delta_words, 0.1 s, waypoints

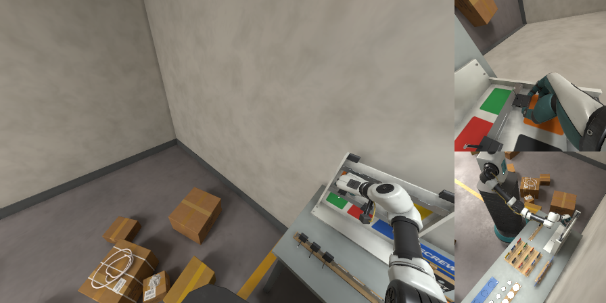R 536 563 461, 50 73 46, -68 0 74, 15, tips 15 26 124, 15 67 125, 7 45 64, -10 43 56, -22 42 51. Base. Camera 751, 0 60 80, 100 0 0

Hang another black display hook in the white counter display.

R right 2 down 7 away 1 tipaway 0 close 14t501507499i501493499m500500500r500500500l501499501 B500500500
